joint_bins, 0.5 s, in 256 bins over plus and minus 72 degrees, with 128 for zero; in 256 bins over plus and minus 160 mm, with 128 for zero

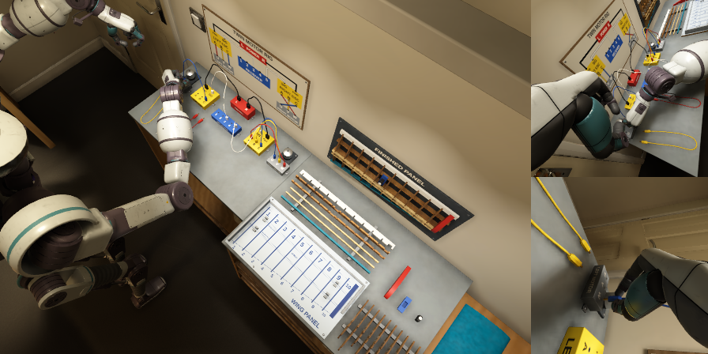R joints 68 0 -51 77 30 -40 -50, 842 293 60, 75 13 -65, -1 98 18, 0, tips 22 44 153, 25 71 155, 9 56 79. L joints 104 70 -63 104 98 -72 -11, 692 356 337, -1 0 -100, -71 70 0, 7, tips 24 -38 134, 27 -78 136, 9 -55 93. Torso joints 470. Base. Camera 286 -821 1421, 30 31 -90, 70 -71 -1

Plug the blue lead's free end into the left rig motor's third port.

127 128 128 127 128 130 127 0 128 128 128 128 128 128 128 128 128 128 128 128 128 128 128 128 16 128 128 128 128 128 128 128 128 128 128 128 128 128
